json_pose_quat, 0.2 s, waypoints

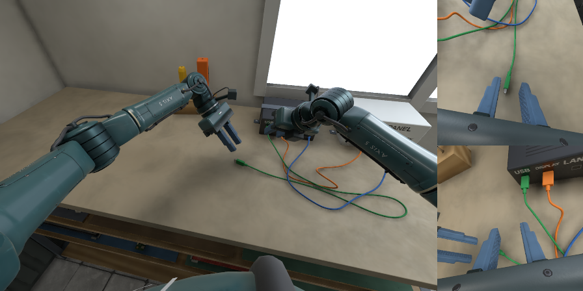R 606 -41 115, 49 42 -77, 27 -91 -32, 31. L 568 71 79, -18 -62 -76, -96 27 1, 29. Base. Head 13 42. Camera 111 18 485, 73 16 -67, 22 -98 0
{"right": {"position": [0.606, -0.041, 0.115], "rotation": [0.197, -0.936, -0.086, -0.280], "gripper": 0.031}, "left": {"position": [0.568, 0.071, 0.079], "rotation": [0.278, 0.569, -0.746, 0.206], "gripper": 0.029}, "base": [0.000, 0.000, 0.000], "head": [0.220, 0.733]}

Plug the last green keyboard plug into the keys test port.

{"right": {"position": [0.577, -0.046, 0.131], "rotation": [0.269, -0.923, -0.120, -0.249]}, "left": {"position": [0.569, 0.069, 0.069], "rotation": [0.277, 0.570, -0.744, 0.208]}}
